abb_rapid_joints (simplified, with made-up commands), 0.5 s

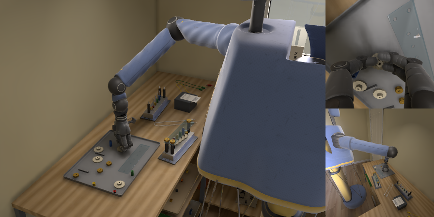R joints 83 42 -117 101 -60 -12 3, 686 -264 19, 0 0 -100, -82 57 0, 5, tips 0 -17 158, 15 4 158, -15 17 160. Torso joints 846. Base. Camera -69 1045 1127, 32 -80 -50, -93 -38 1
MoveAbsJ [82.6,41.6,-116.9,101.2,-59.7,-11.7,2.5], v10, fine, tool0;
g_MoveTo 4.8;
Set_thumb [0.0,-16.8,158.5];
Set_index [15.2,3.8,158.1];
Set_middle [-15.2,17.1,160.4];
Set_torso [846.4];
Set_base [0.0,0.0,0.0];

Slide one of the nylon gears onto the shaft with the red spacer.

MoveAbsJ [88.7,46.4,-115.3,106.4,-65.1,-8.4,3.2], v200, fine, tool0;
g_MoveTo 0.0;
Set_thumb [0.0,-12.6,156.3];
Set_index [15.2,4.0,157.9];
Set_middle [-15.2,10.2,157.4];
Set_torso [853.9];
